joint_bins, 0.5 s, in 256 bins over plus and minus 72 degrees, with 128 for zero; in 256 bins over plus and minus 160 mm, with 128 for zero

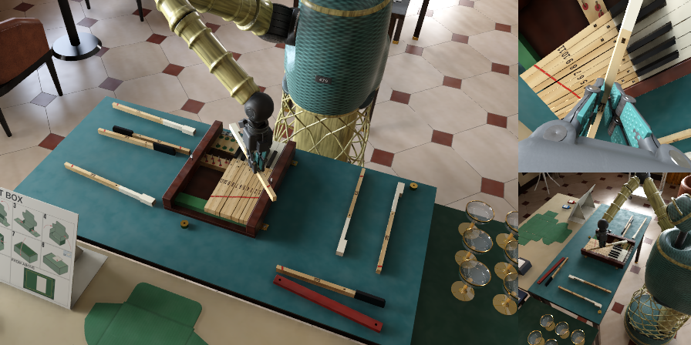R joints 132 35 43 124 -72 -57 30, 606 -132 938, 4 -1 -100, -63 77 -3, 12. Torso joints 588. Base. Camera 1642 158 2050, -66 -18 -73, -28 96 2

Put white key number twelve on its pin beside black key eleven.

137 140 113 128 126 130 168 1 128 128 128 128
